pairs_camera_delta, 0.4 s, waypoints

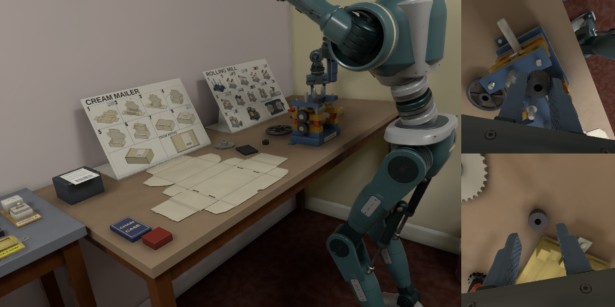R 444 -281 1828, 10 94 33, 99 -8 -10, 41. L 388 -291 1378, 9 94 34, 11 33 -94, 25. Base. Camera 471, -10 -93 -34

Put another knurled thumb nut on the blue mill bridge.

R: position x=+0 y=+0 z=+0 | L: position x=+3 y=+8 z=+3 rotation rx=-0.1 ry=-0.5 rz=-0.3 grip=-24 | base forward=+0 left=+0 turn_left=+0.0
